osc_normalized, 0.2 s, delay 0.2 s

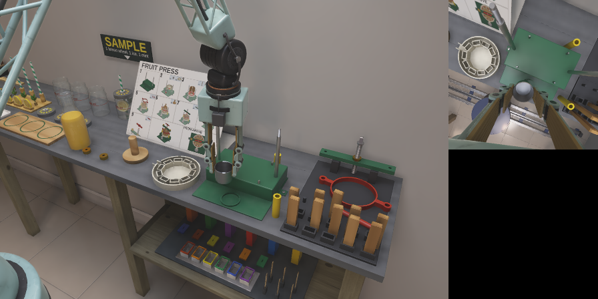R 660 -176 124, 1 2 -100, 26 -96 -2, 55. Camera -55 -586 737, 72 41 -56, 48 -88 -2

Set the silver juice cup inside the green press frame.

[-0.002, -0.014, -0.095, 0.000, 0.000, 0.000, 0.39]
